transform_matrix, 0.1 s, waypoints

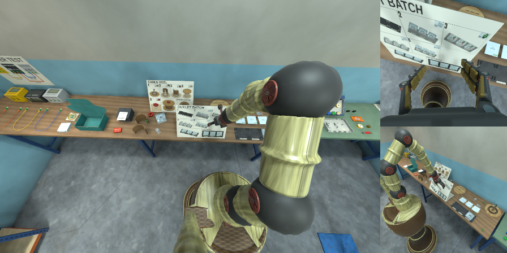R 531 17 1089, 39 6 -92, 26 -96 5, 98. Base. Camera 44 193 1878, 50 1 -87, 3 -100 0
matrix: 0.884 0.263 0.386 0.531 0.260 -0.964 0.060 0.017 0.388 0.047 -0.921 1.089; gripper: 0.098
base: 0.000 0.000 0.000

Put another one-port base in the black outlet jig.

matrix: 0.789 0.354 0.503 0.551 0.376 -0.924 0.061 0.128 0.486 0.141 -0.862 1.125
base: 0.000 0.000 0.001
